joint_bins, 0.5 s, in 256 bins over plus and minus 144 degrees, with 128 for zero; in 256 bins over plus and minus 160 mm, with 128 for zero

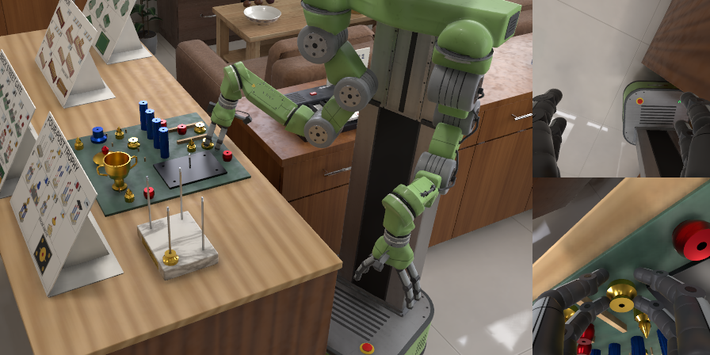R joints 77 -42 59 97 144 121 31, 176 -517 790, 15 -25 -96, 85 53 0, 26, tips 18 -20 146, 18 22 147, -18 21 147, -18 -21 147. L joints 10 -39 70 82 119 149 -161, 383 252 795, 0 0 -100, 0 -100 0, 126, tips 18 74 147, 18 -74 147, -18 -74 147, -18 74 147. Torso joints 630. Base. Camera 1532 731 1956, -65 -49 -58, -63 78 4

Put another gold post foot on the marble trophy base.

128 128 128 128 128 128 128 0 128 137 124 128 115 122 128 115 122 128 142 122 128 128 128 128 128 128 128 255 128 128 128 128 128 128 128 128 128 128 128 128 128 128 128 128
